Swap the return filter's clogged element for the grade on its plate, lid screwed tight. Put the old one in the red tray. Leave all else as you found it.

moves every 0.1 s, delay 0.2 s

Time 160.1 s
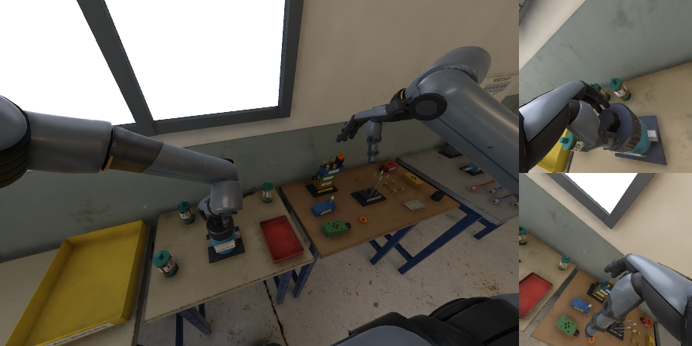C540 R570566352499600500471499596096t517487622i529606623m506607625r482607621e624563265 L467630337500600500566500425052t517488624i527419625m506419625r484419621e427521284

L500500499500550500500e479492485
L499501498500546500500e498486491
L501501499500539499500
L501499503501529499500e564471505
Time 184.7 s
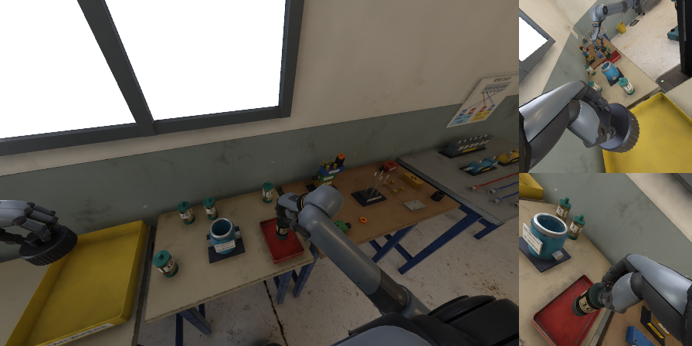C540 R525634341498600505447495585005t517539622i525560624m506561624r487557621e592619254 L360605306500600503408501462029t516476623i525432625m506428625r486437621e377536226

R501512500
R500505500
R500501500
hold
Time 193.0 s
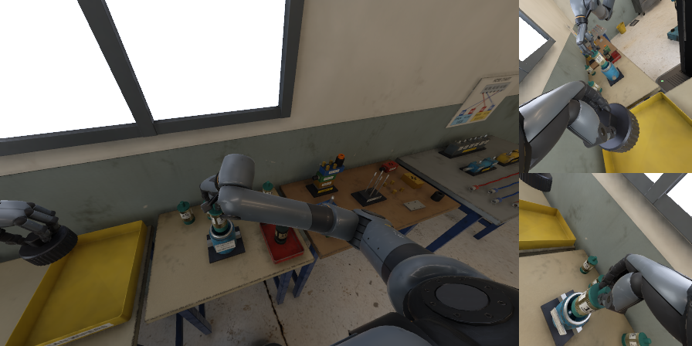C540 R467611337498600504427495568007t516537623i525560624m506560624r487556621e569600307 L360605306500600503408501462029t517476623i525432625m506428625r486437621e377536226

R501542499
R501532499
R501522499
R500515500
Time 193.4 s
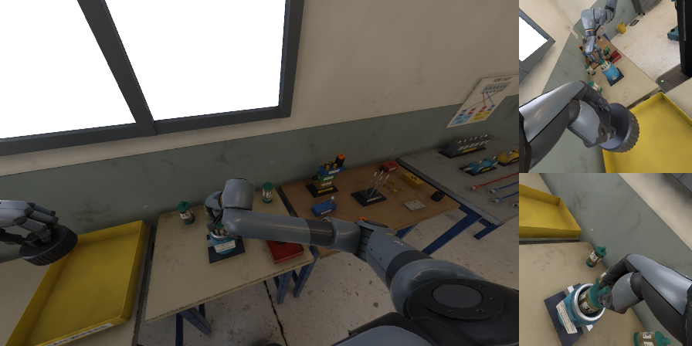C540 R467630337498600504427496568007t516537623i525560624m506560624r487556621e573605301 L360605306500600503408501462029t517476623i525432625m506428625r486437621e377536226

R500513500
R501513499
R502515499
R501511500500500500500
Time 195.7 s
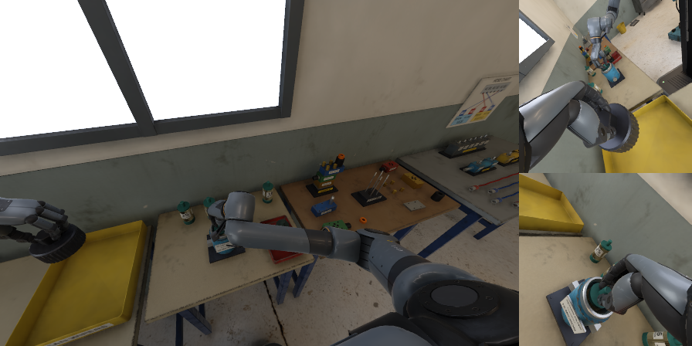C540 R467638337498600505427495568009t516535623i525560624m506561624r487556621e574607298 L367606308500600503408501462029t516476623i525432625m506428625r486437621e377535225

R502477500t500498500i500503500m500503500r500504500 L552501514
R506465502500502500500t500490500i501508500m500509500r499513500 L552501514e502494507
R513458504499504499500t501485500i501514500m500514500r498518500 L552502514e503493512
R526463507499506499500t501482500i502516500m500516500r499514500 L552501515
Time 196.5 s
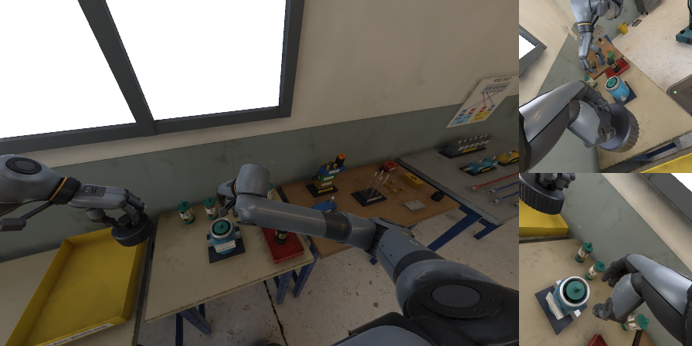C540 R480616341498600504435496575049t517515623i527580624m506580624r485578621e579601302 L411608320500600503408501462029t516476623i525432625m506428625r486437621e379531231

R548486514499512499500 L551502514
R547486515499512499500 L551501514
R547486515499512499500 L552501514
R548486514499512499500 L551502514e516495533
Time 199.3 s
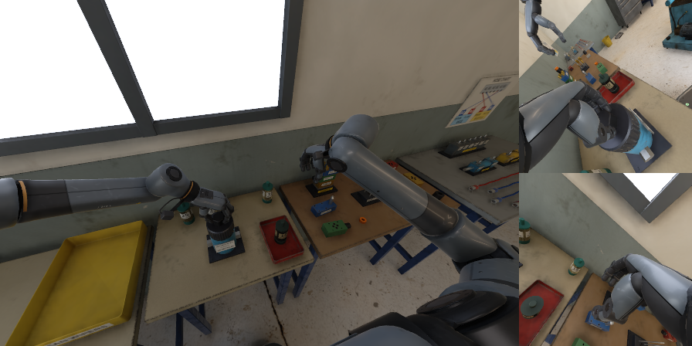C540 R546597360501600500471500596051t517513623i527581624m506581624r484581621e612588280 L467629336501600503401502490029t516476623i525432625m506428625r486437621e396542271

L497500500500557500500
L497500500500557500500t507461483
L498500500500557501500
L498500500500558502500e551503523
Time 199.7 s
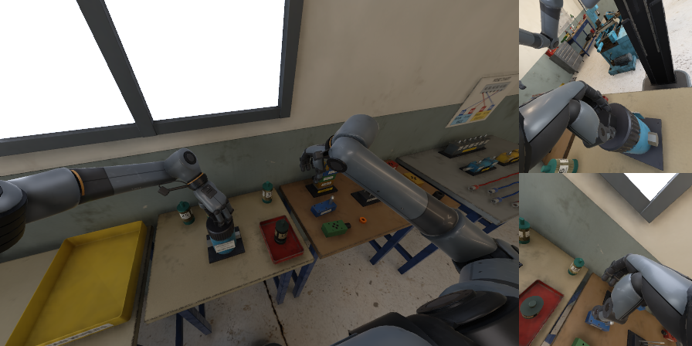C540 R546597360501600500471500596051t517513623i527581624m506581624r484581621e612588279 L466629336504600502422502562029t516476623i525432625m506428625r486437621e407550281

L498500500500558502500
L499500500500558501500
L499500500500557501500
L499500500500557501500
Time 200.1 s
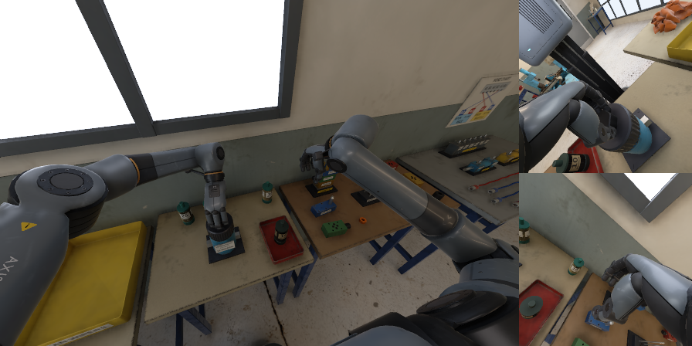C540 R546597360501600500471500596051t517513623i527581624m506581624r484581621e611588279 L466629337504600499496501600029t517476623i525432625m506428624r486437621e428552290

L499499500500557502500e519473500
L500499500500558502500
L500499500500558501500
L500499499500558500500
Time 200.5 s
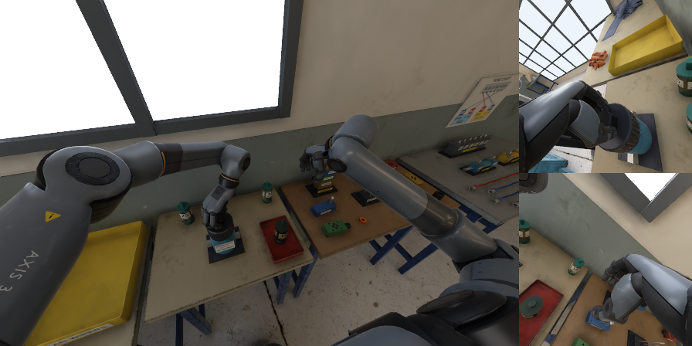C540 R546597360501600500471500596051t517513623i527581624m506581624r484581621e611588279 L466629338501600497572501569029t518476623i525432625m506429624r486437621e440546292

L501499499500558500500
L501499499500558501500
L501499498501558501500e488467487
L501499498501558500500
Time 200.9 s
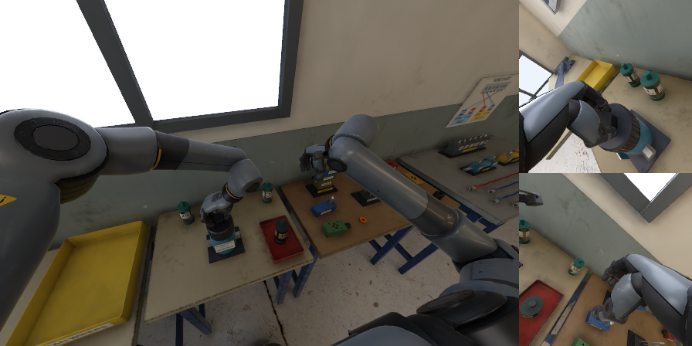C540 R546597360501600500471500596051t517513623i527581624m506581624r484581621e611588279 L467629338498600497599501490029t518476623i525432625m506429624r486437621e440532290

L501499498500558500500
L501499498500557501500
L501499497500557501500e473481482
L500499497500558500500t504460483i499522493m499518493
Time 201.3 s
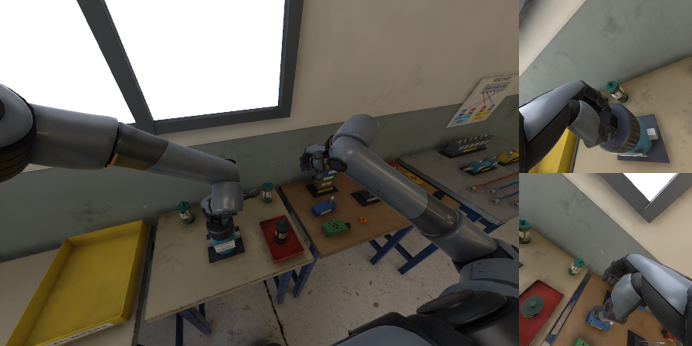C540 R546597360501600500471500596051t517513623i527581624m506581624r484581621e611588280 L468629338497600499557501418029t518476623i525432625m506429624r486437621e432520285

L500499496500556500500e476488482
L500500496500554500500e496485488
L500500497500552499500e525479496
L499499498500551499500e536485503
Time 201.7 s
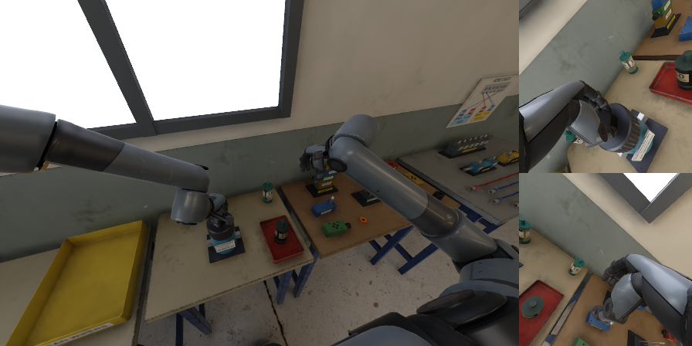C540 R546597360501600500471500596051t517513623i527581624m506581624r484581621e612588280 L469629337497600502478501402030t517476623i525432625m506428625r486437621e421514278

L498499498500552500500
L498500498499555500500
L497500499499550500500
L497500499499539500500
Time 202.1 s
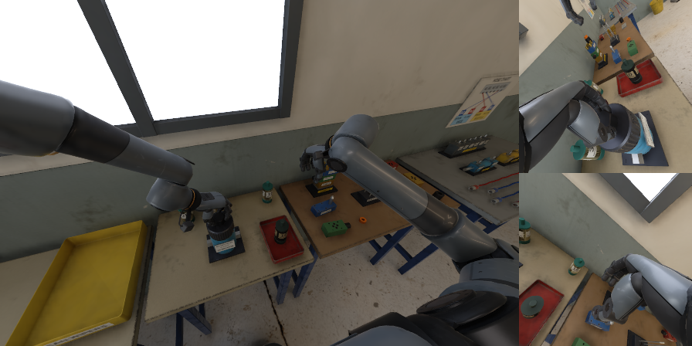C540 R546597360501600500471500596051t517513623i527581624m506581624r484581621e611588280 L467629336499600504416501446029t517476623i525432625m506429625r486437621e431509278

L498500499500525500500
L499500499500511500500
hold
hold
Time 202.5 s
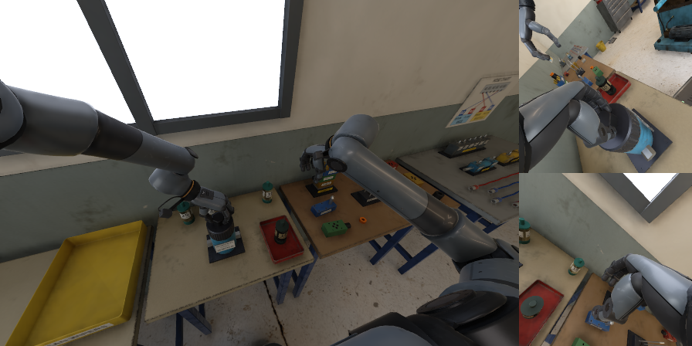C540 R546597360501600500471500596051t517513623i527581624m506581624r484581621e612588280 L467630336501600504400501493029t517476623i525432625m506428625r486437621e433514282

Lt501478494i500511497m499510497
L500499499499499500500t500501500i500501500m500501500
L500499501497496500500i500499500m500499500r500499500
L500499503496490501500t500501500i500499500m500499500r500498500e509497500
L500499503497477501500t500501500i500498500m500498500r500497500
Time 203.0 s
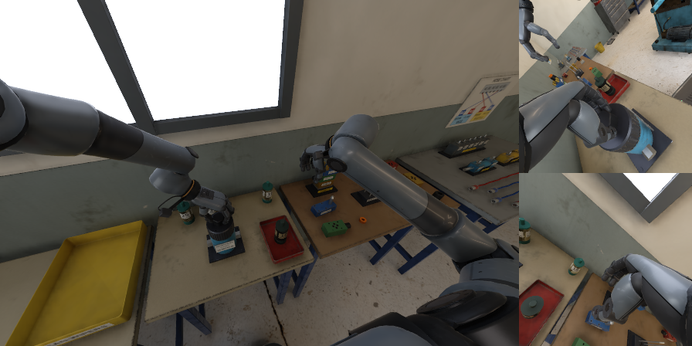C540 R546597360501600500471500596051t517513623i527581624m506581624r484581621e612588280 L467629336501600504400501494031t517477623i525431625m506428625r486437621e434515282

L501498501499463500500t500501500i500498500m500497500r500496500
L501499499499452499500t500507499i501493499m500492499r499489500
L501499498500445498500t500510499i501489499m500491499r499485500
L501499499500442499500t500508500i501492500m500494500
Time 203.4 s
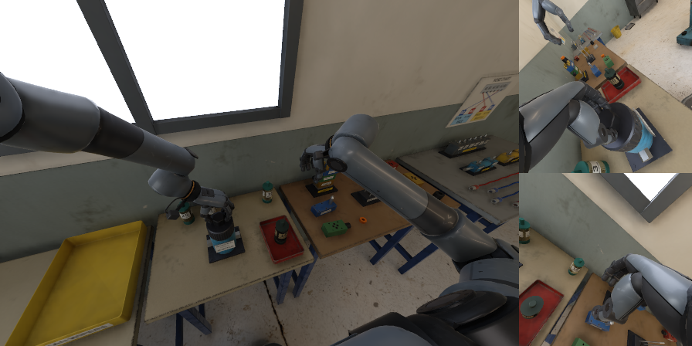C540 R546597360501600500471500596051t517513623i527581624m506581624r484581621e612588279 L467629337499600501407499462038t517481624i526428625m506425625r486434621e436511280

L500500499500442500500t500503500i500497500m500499500
L499501499500442500500t500499501e475513502
L498500500500442499500
L499499501500442500500m500501500
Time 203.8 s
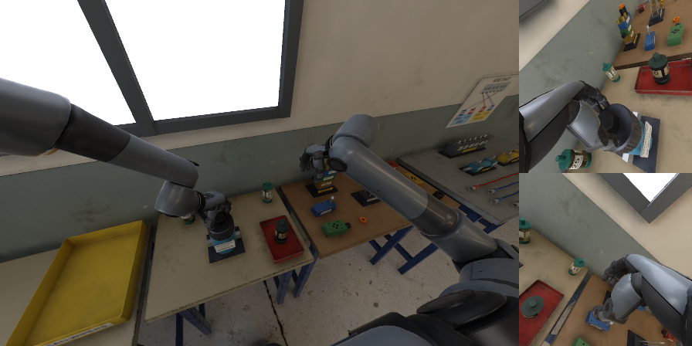C540 R546597360501600500471500596051t517513623i527581624m506581624r484581621e611588280 L468629337500600500466500406055t517490623i527418625m506417625r484420621e429508277

L500500501500442500500e528512515
L500500501500442500500
L500500501500442500500
L499501501500442500500
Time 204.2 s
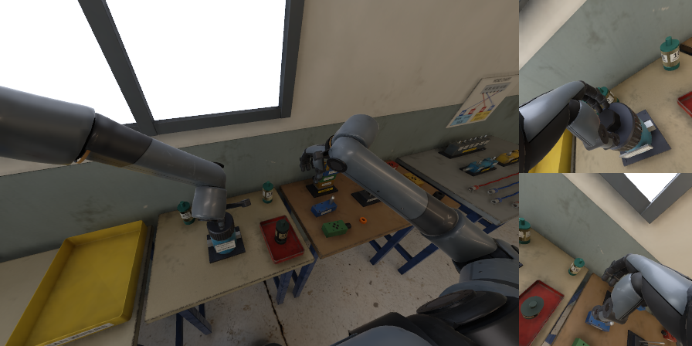C540 R546597360501600500471500596051t517513623i527581624m506581624r484581621e612588280 L467629337501600499551499414053t517488624i527419625m506419625r484419621e433513281

L498501501500443500500
L499500500500443500500
L499500499500442500500
L499501499500443500500e504532510
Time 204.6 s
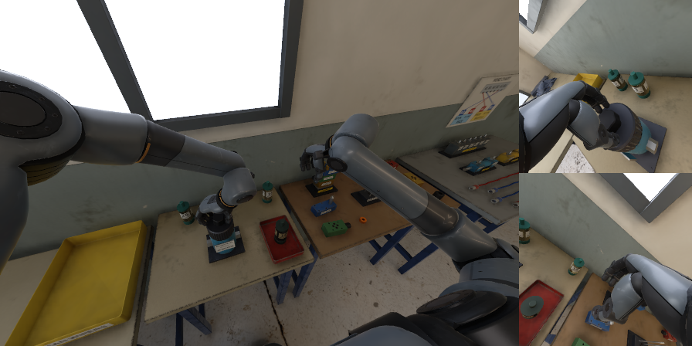C540 R546597360501600500471500596051t517513623i527581624m506581624r484581621e612588280 L467629337501600500599499483053t517488624i527419625m506419625r484419621e441524288

L499501499500443500500
L499500499500442499500
L499500500500443499500
L499501500500443499500
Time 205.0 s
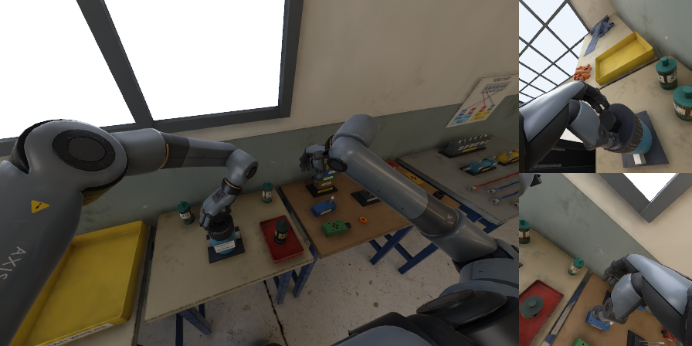C540 R546597360501600500471500596051t517513623i527581624m506581624r484581621e611588280 L466629337500600500576500565053t517488624i527419625m506419625r484419621e443538292

L499501499500442500500e473511496
L499500499500443500500
L500500499501442500500
L500500500501442499500
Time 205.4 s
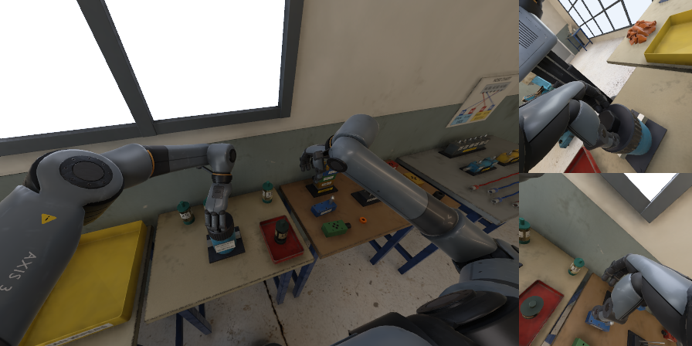C540 R546597360501600500471500596051t517513623i527581624m506581624r484581621e612588279 L467629337500600500500500600053t517488624i527419625m506419625r484419621e435547292

L500500500501442499500
L500499500501442499500e454483475
L501499500501444499500
L501499500501454499500
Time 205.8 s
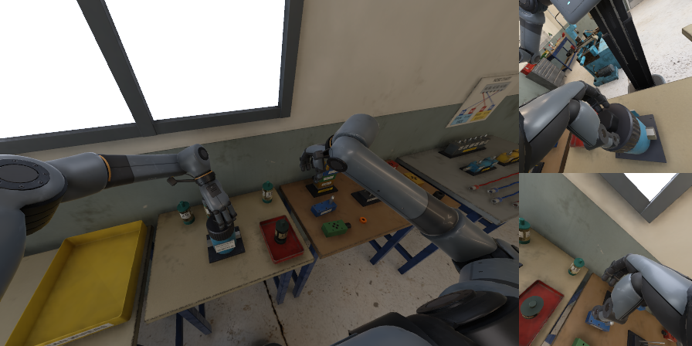C540 R546597360501600500471500596051t517513623i527581624m506581624r484581621e612588280 L467629337499600500424499565053t517488624i527419625m506419625r484419621e416545286

L501500499501466499500
L501500500501482500500
L501500500501494500500
hold
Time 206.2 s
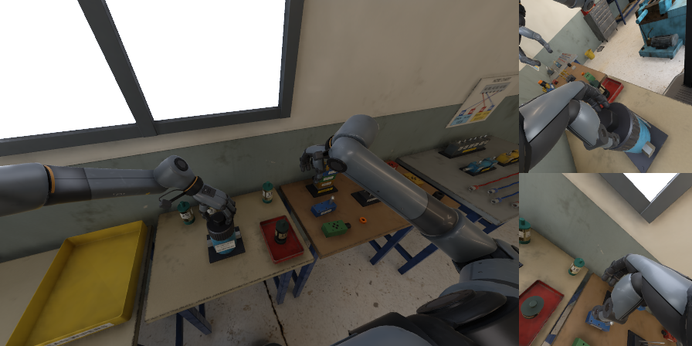C540 R546597360501600500471500596051t517513623i527581624m506581624r484581621e612588280 L467629337500600499400500501053t517488624i527419625m506419625r484419621e403539277

hold
Lt500498500i500503500m500503500r500503500
Lt500492500i499508500m500509500r501509500
Lt500488500i499512500m500512500r501512500
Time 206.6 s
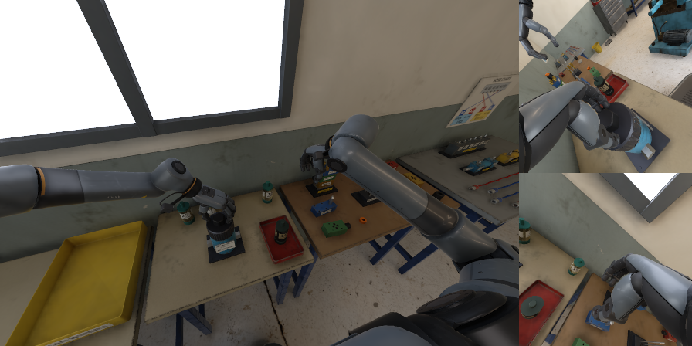C540 R546597360501600500471500596051t517513623i527581624m506581624r484581621e612588279 L467629337500600500400500495053t517488624i527419625m506419625r484419621e402538276

Lt500489500i499512500m500512500r501513500
Lt500489500i499507500m500501500r501506499
Lt500493498i500503499m500502499
Lt502476493i499512496m500507497
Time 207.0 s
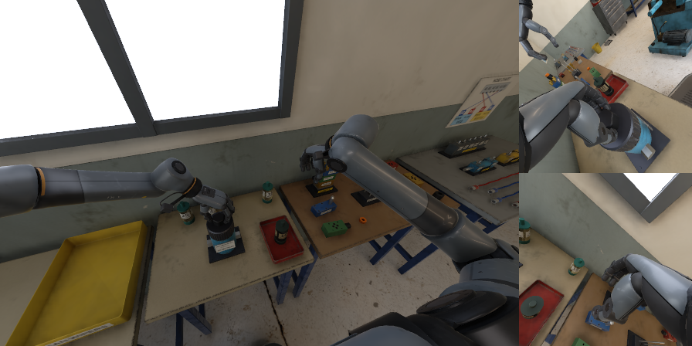C540 R546597360501600500471500596051t517513623i527581624m506581624r484581621e612588280 L467629337500600500400500496034t517479624i526429625m506428625r485431621e402538276

Lt504464485i498520493m500512495
L500500500500502500500t504465487
L500501500500510500500t503467488i498521494m500514496r500503500
L501502500500522500500t503469489
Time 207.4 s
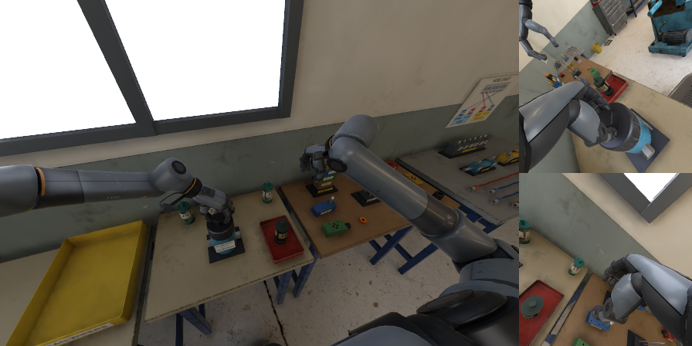C540 R546597360501600500471500596051t517513623i527581624m506581624r484581621e612588280 L467629337500600500400500496031t517477623i526429624m506428625r486433621e402538276

L500502500500537500500t504465486i498523493m500516495
L500502499500550501500t505461484i498525492m500517495
L500502499500556501500t505459482i498526491m500517494
L500502499499557501500e548512524
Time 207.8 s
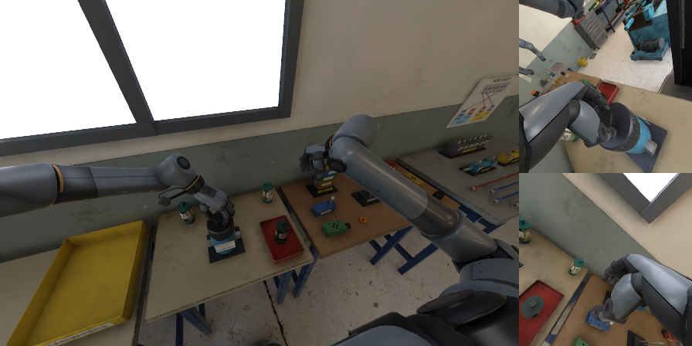C540 R546597360501600500471500596051t517513623i527581624m506581624r484581621e612588280 L467630337501600501404500527031t517476623i526430625m506428625r486436620e406542280

L500502499499556501500i498525491
L501502498500557501500
L501502498500557501500
L501502498500558501500
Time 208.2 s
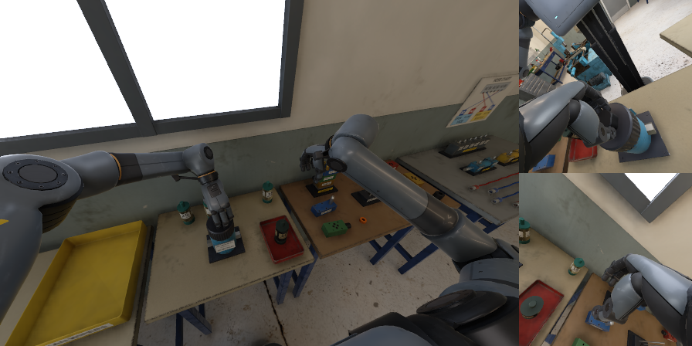C540 R546597360501600500471500596051t517513623i527581624m506581624r484581621e612588279 L467629337501600500455500589031t516477623i526431624m506429625r486436620e425547290

L501502497500557501500t507458482
L501502497500557502500e523478500
L500501497500557502500
L500501497499557501500
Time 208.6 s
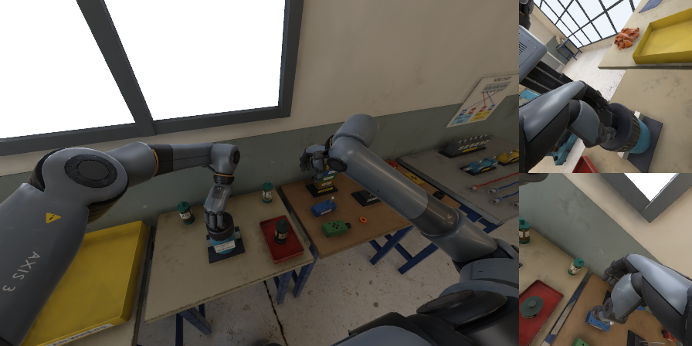C540 R546597360501600500471500596051t517513623i527581624m506581624r484581621e612588279 L466629337501600500536499593031t516477623i526431624m506429625r486436620e439545292

L500501497499557501500
R498499499 L499501497500558501500
L499501497500557501500e497466489
L499501497499557501500
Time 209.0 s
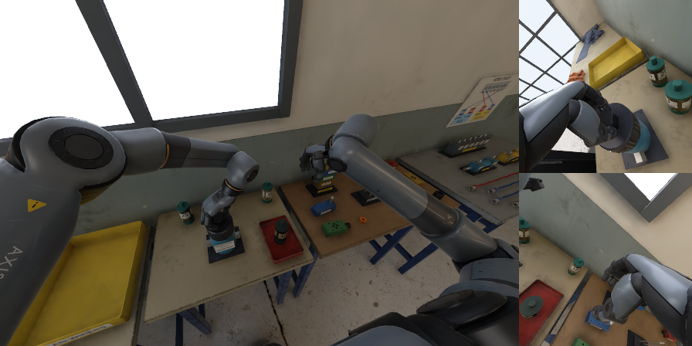C540 R546597360501600500471500596051t517513623i527581624m506581624r484581621e611588279 L467629337500600500593500536031t518477624i526431624m506430624r486436620e443533291

L499501497499557501500
L499501498500557501500
L499501498500557501500e482477485
L499501498500557501500
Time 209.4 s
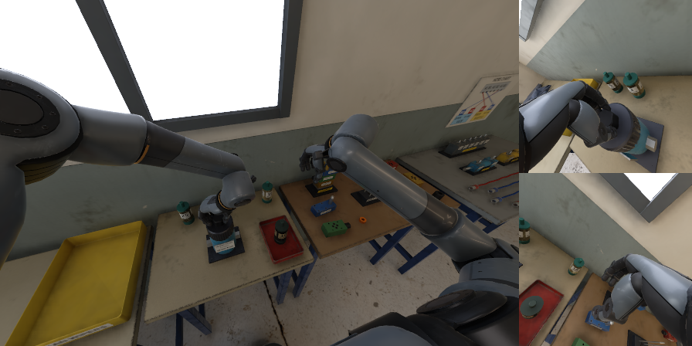C540 R546597360501600500471500596051t517513623i527581624m506581624r484581621e611588280 L467630338500600500589500454031t518477623i526431624m506429625r486436620e439520286

R500500500 L500501498500557501500
L499501498500557501500e476489486
L499501498500557500500
L499502499500557500500
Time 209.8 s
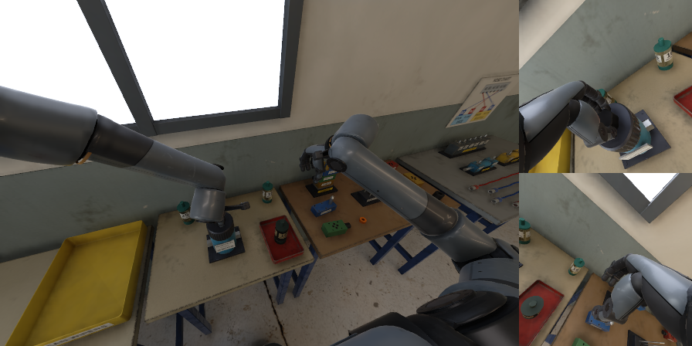C540 R546597360501600500471500596051t517513623i527581624m506581624r484581621e611588280 L467630337500600500525500403030t518477623i526431624m506429625r486436620e430512280

L500502500501557500500
L499501500501557501500e519502506
L499502500500557501500
L499502500499555500500
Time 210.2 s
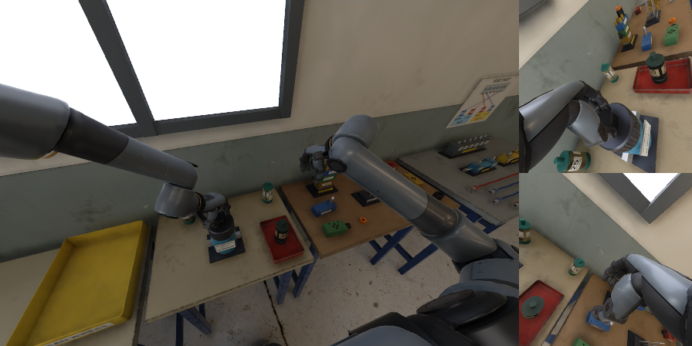C540 R546597361501600500471500596051t517513623i527581624m506581624r484581621e612588280 L468630337500600501445500417030t517477623i526431624m506429625r486436620e432508278

L498502500499545500500
L499502500500533500500
L500502500500518500500
L500502500500506500500
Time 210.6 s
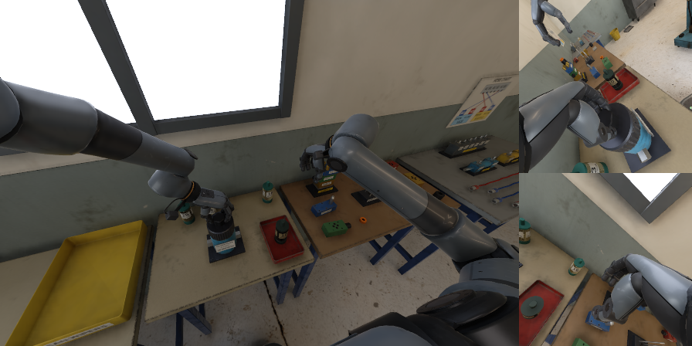C540 R546597360501600500471500596051t517513623i527581624m506581624r484581621e612588280 L467630337500600500402500478030t517477623i526430625m506429625r486436620e435514282

hold
hold
L500501500t503467488i499519494m500512496
L500500500t501488498i500507499m500504499
